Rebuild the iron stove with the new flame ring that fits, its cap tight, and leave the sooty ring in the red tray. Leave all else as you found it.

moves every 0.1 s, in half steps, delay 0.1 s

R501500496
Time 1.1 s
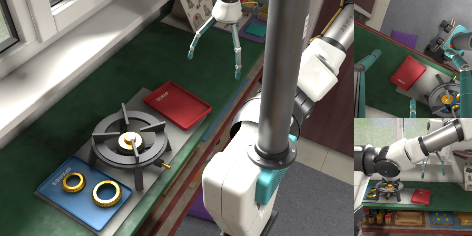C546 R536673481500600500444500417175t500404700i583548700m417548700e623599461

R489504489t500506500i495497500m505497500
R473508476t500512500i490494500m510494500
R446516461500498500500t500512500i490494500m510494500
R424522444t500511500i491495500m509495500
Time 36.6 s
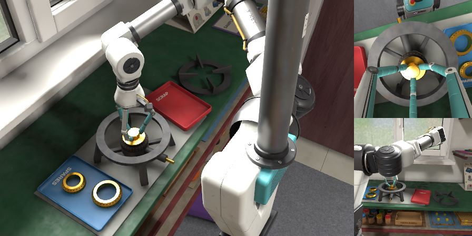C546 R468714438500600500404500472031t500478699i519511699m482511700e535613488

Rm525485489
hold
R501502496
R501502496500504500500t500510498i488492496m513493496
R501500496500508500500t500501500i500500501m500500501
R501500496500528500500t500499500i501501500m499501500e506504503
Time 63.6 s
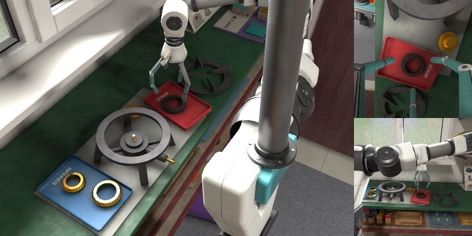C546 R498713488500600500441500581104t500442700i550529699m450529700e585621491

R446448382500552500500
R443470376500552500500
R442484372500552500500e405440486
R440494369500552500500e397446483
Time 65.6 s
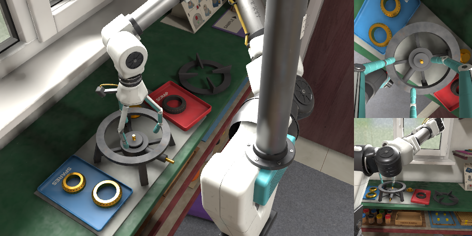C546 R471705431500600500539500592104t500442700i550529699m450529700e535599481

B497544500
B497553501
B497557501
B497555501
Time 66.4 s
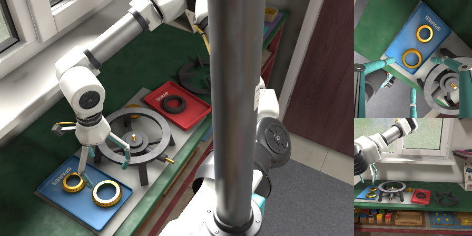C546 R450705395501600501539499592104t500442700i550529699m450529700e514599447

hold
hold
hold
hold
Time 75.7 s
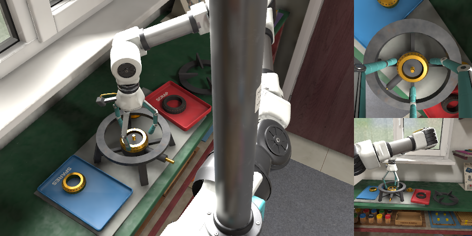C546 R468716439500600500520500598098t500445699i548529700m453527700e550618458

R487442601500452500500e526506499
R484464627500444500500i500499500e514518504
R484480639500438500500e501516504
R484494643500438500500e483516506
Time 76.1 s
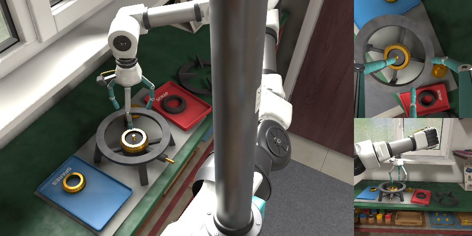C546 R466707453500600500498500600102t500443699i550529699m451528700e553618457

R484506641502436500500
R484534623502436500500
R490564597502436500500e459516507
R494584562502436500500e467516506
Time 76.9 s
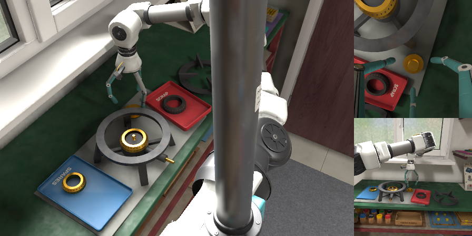C546 R462722484501600500433501574101t500443699i550529699m451528700e544623459

hold
hold
hold
hold
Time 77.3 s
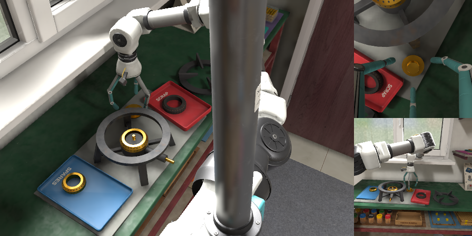C546 R462727484501600500420500560101t500443699i550529699m451528700e542623459

R502516498t500504501i497499500m502499500
R504530501t500509501i493496500m507496500
R504540501t500512500i489494500m510494500
R502538500t500512500i490494500m510494500
Rt500512500i490494500m510494500
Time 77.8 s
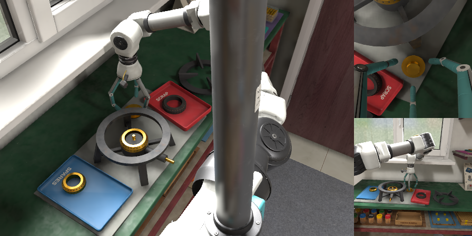C546 R462730485501600500420500560090t500450700i545526699m455526700e541624460

R502512496t500512500i490494500m511494500
Rt500503499i497498499m504498499
R502502496t500512497i485491497m515491497
Rt500502500i497498500m503498500
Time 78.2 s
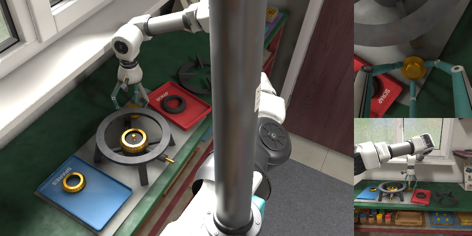C546 R463734485501600500420500560060t500465700i532519699m468518700e541625460

Rt500506499i493496499m508496499
Rt500498502i502501502m499501502
Rt500503501i498499501m503498501
Rt500503501i498499501m503498501
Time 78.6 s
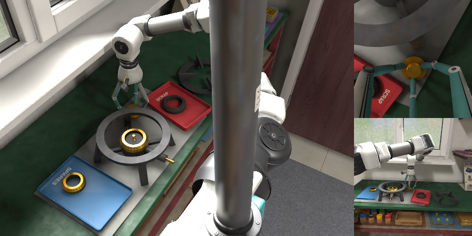C546 R463734485501600500420500560045t500470699i525514699m476514699e541625460

Rt500505500i496498500m504497500
Rt500505500i496498500m505497500
Rt500505500i496498500m505497500
Rt500505500i501500500m501500500
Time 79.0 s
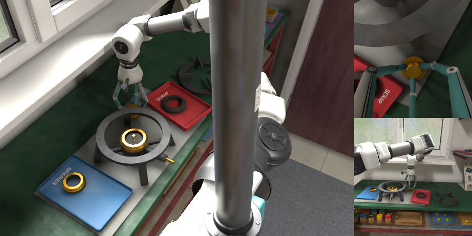C546 R463734485501600500420500560035t500477700i522513700m480511700e541625460

Rt500501500i498499500m503499499
Rt500507498i489494497m511494496
Rt500512496i481489494m518489494
Ri482490494
Rt500512496
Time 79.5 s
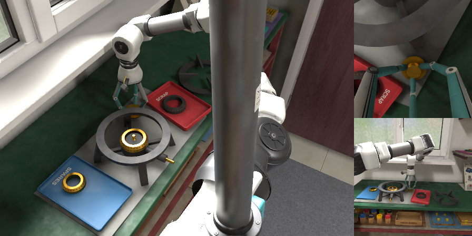C546 R463734485501600500420500560032t500479699i521512699m482510699e541625460

Rm517491494
Rt500512496i482490494m518491494
hold
Rt500513496i481489493m519490493
R500496498i480489493
R500484498m520489493
R500466498500498500500t500514496
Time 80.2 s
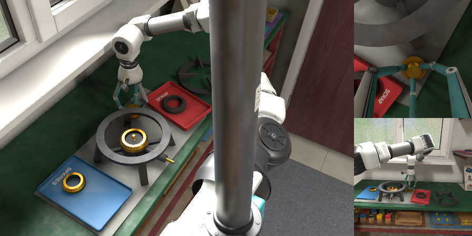C546 R463734485501600500420500560031t500479699i521512699m482510699e541625460

R501438496500496502500i479488492m521489492
R499414494500492502500t500515496i478487492m522488492
R500388484500486500500t500516495i476486491m524488491
R502378470500482500500e532464490
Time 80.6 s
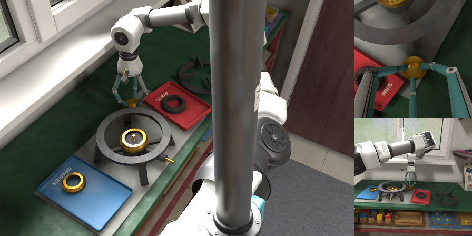C546 R463724485500600500419500558031t500479699i521512699m482510699e543622459

R506398434500478500500e537472491
R513430399500476498500
R518464371500474498500
R518484359500474498500
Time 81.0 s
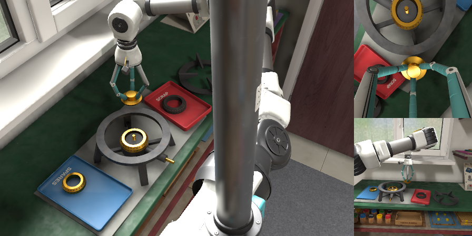C546 R463709476500600500413499549031t500480699i521512699m482510699e549617458

R518496357500476500500
R517500363498476500500
R516504377498476500500
R513508395498476500500e500502500
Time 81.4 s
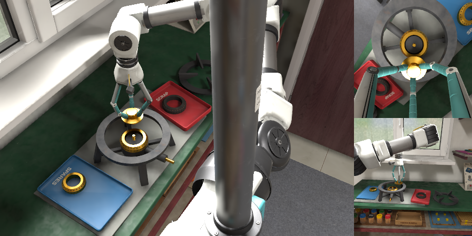C546 R467707451500600501406500535031t500480699i521512699m482510699e553614456

R510514419498474500500e498506502
R507520444498476500500e498512504
R504516468
hold
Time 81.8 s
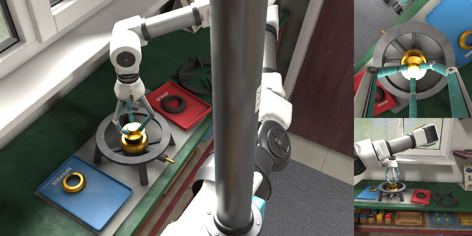C546 R468709439500600501403500523031t500480699i521512699m482510699e552614457

R501502492500496500500
hold
hold
R500508500500492500500
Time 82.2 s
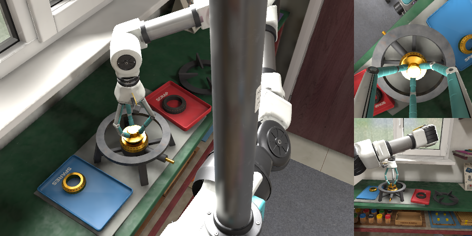C546 R468711437500600500402500519031t500480699i521512699m482510699e551614457

R499514504500484500500
R499518504500480500500
R500518502500478500500
R500514498500484500500i475487491
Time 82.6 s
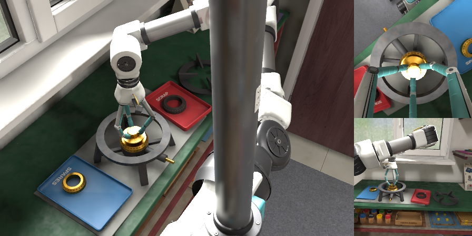C546 R468713438500600500401500511031t500480699i521512699m482510699e551615457

R500512498500494500500
R500506498500516500500
R500504498502542500500
R500504498502578500500
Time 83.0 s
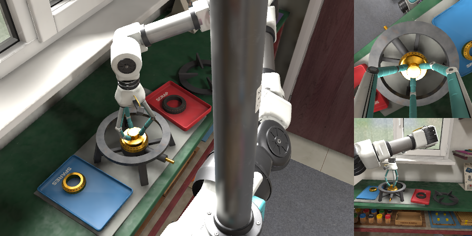C546 R468714438500600500401500510031t500479699i521512699m482510699e550616457

R500504498502610500500e502496498
R498504498500632500500
R498504498500640500500
R498504500500644500500i475489491m523489491
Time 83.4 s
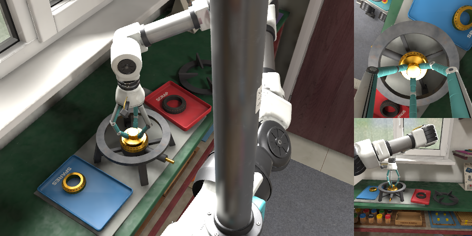C546 R468714438500600500418500557031t500479699i521512699m483510699e550614457

R498504500500646500500e502494498
R498504500502646500500
R498504500502646500500
R500502502502646500500
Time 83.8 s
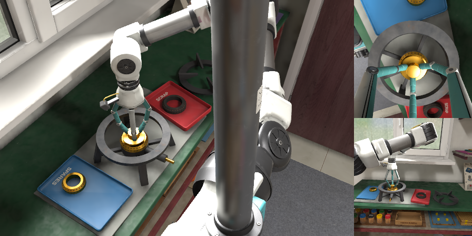C546 R468714438501600500485500599031t500479699i520511699m482510699e549612456

R500502502502646500500e504490497
R500504502502646500500
R500504502502646500500
R500504502502646500500
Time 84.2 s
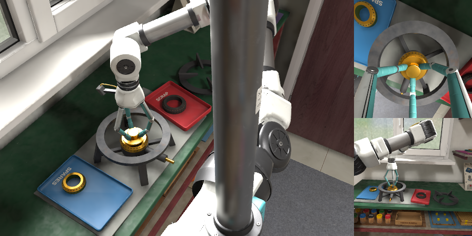C546 R468714438501600500569500572031t500478699i520512699m482509699e548609455

R502504502502646500500
R502504502502646500500e497480492
R502504502502646500500
R504504502502646500500i478488492m525491491
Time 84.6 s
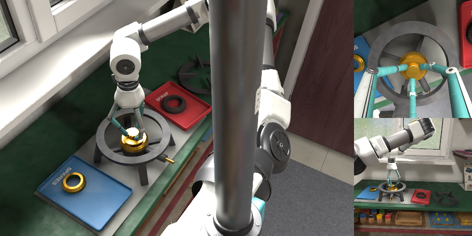C546 R468715438500600500600500509031t500479699i519512699m481509699e547606454

R504502502502646500500e497482492
R504504502500646500500
R504504502500646500500
R504504501500646498500
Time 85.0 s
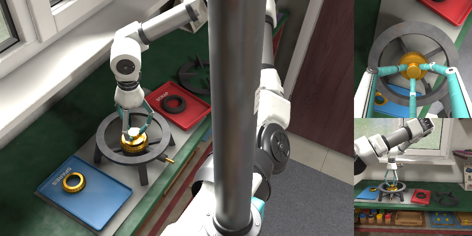C546 R467715438499600500567500426031t500479698i519512699m481511699e546602452

R504502499500646498500i478486491
R504502499500646498500
R504504499502646498500
R504504499502646498500e480464479
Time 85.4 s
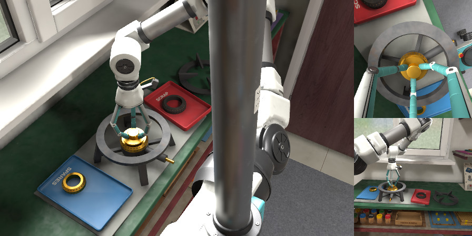C546 R468715438500600500492500400031t500480698i520512699m482512699e543596449

R504502499500646500500t500515496i476488492m525486491e486478484
R504502497500646500500e495488491
R502502496500636500500i475489491m523485491
R502502496500598500500
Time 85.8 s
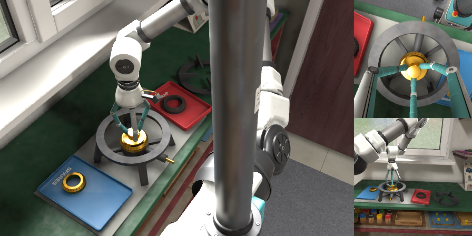C546 R468715438500600500421500438031t500480699i521512699m483512699e540591446

R501502496500554500500
R500502498500522500500
Ri475488491m524488491
R500502498
